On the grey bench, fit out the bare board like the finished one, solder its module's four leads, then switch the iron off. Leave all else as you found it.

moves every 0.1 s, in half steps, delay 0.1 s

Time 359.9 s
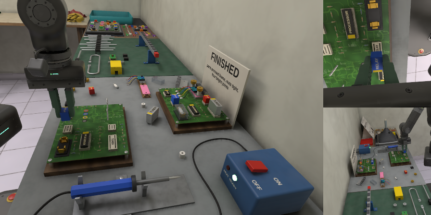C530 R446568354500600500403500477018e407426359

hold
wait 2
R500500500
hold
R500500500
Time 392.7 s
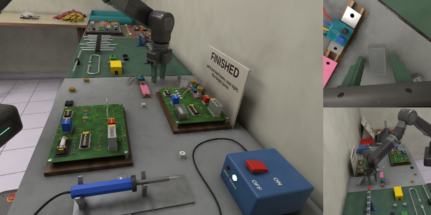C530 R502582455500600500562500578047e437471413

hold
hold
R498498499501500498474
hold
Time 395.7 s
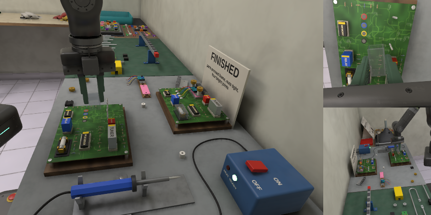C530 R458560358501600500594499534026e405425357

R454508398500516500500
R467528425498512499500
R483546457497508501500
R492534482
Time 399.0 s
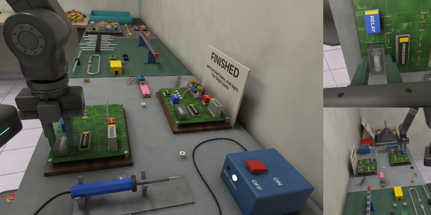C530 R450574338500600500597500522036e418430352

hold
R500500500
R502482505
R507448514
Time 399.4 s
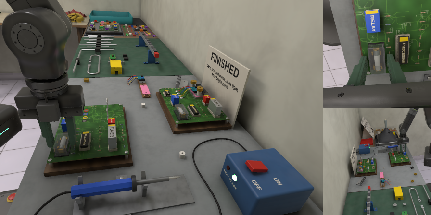C530 R450572339500600500597500522034e416429352

R523436535500504500500
R544454567500508500500
R561476591500508500534
R566492599500508500500
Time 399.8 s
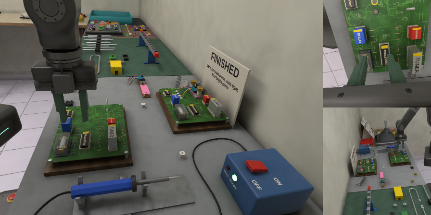C530 R459562352500600500598500518034e408426357

R566498599500510500500
R566500599502510501500
R566500599503510499500
R566500599501510498500
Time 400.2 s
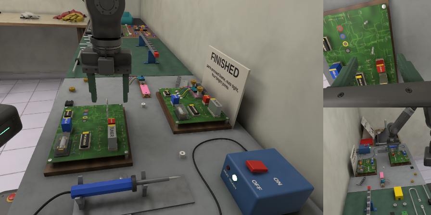C530 R476562377500600499600500509068e417431367

R566500599501510498500
R566500599503508499500
R566500599502508501500
R566500599500510500500
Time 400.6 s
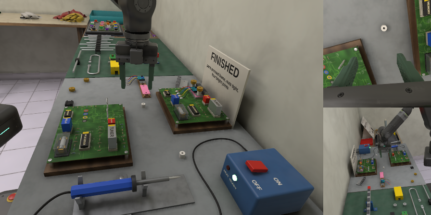C530 R491562400500600499600500502068e426439379

R564498599501510498500
R565498597503508499500
R565498597503508499500
R565500597501510498500
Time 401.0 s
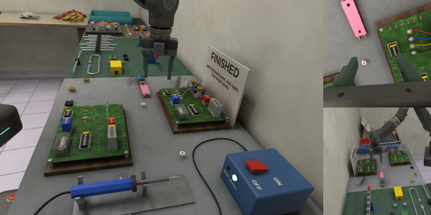C530 R507562422500600500600500495068e434450390

R564498599501510498500
R564498599501510498500
R565504597503510499500
R564516594503508499500
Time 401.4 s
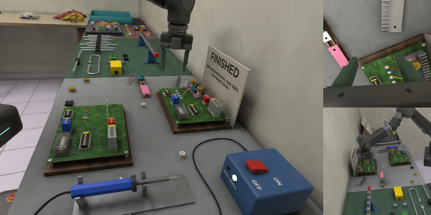C530 R521563444500600500599500487068e443467403

R550536574501506498500
R528556543501504498500
R512550518
R503522503
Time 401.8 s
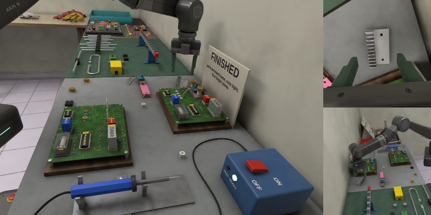C530 R527573452500600499599500485068e449485410

hold
R499496497
hold
R499514497500502500500
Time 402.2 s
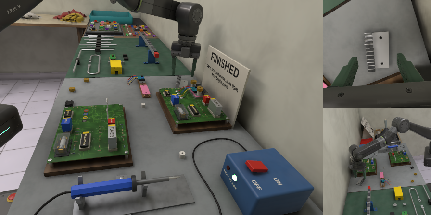C530 R527574452501600500599499485068e450485410

R501538498500504500500
R501550496
R499542497
R499524497
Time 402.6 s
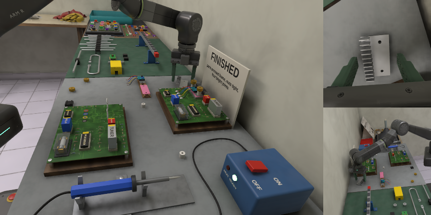C530 R528583452500600500599500483068e451490411

R498510499
hold
hold
R498496499500500500460
R499496497500500500460
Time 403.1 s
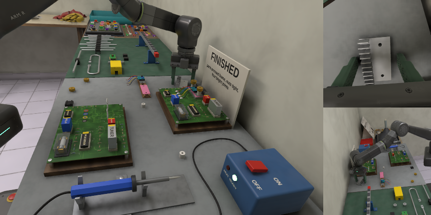C530 R528584452500600500599500483068e451491412

R499498497500500500460
hold
R496498499500500500460
R496498499500500500490
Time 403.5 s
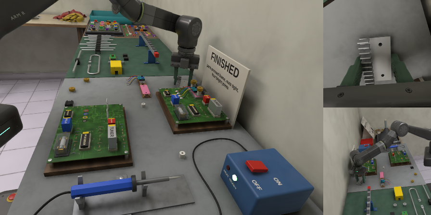C530 R528584452500600500599500483047e452491412

R498498499500500500490
R498498499500500500490
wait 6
R497496497
hold
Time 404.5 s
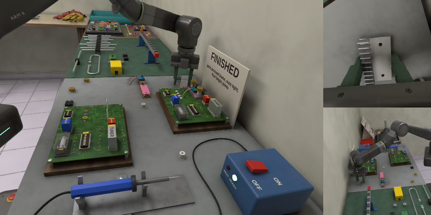C530 R528584452500600500599500483047e451491412

hold
hold
R498460499
R495424496500498500500
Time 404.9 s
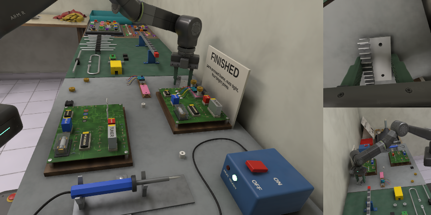C530 R528581452500600499599500483047e451489411

R488400487500484500500
R479402472500466500500
R466434456500444500500
R454472441500426500500
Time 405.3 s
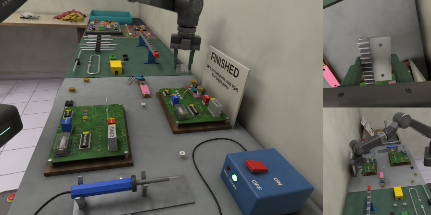C530 R523563446500600500600500509047e445473406

R450492437500418500500
R448494436500414500500
R448496436499414502500
R449496434499416502500
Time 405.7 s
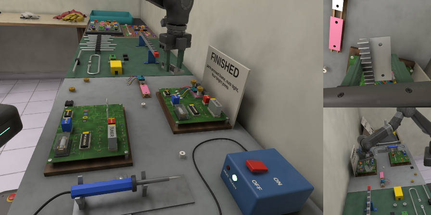C530 R511562431500600500568500573047e439458398

R450496435500416500500
R450496435500414500500
R448496436498414499500
R448496436498416499500
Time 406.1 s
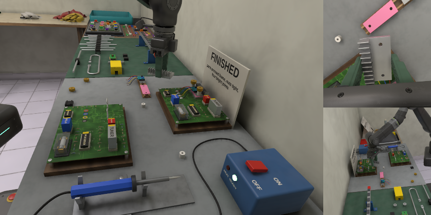C530 R500562417501600500510500600047e432448390

R450494435499416502500
R450496435499414502500
R450496437500414500500
R450496437500416500500
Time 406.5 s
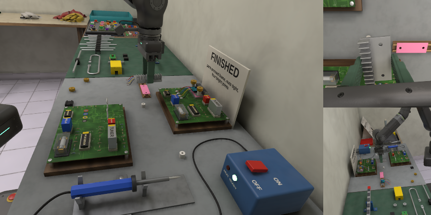C530 R489561403500600501447500585047e425440382

R450496435498416499500
R450496435498414499500
R449494434500414500500
R448496436500416500500
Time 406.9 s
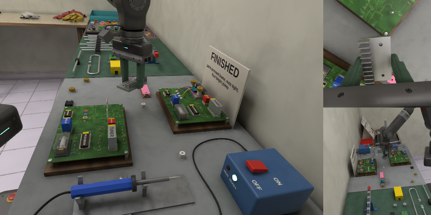C530 R479561390500600500409500542047e419433374

R450496437500416500500
R453498440498420499500
R463510453498438499500
R476520469500458500500
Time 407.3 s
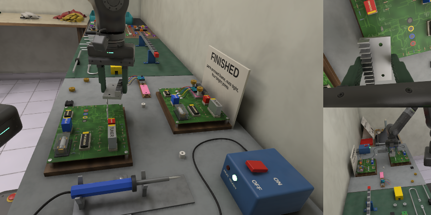C530 R469561378501600500401501487047e413430368

R489514485499480502500
hold
R498498499
hold
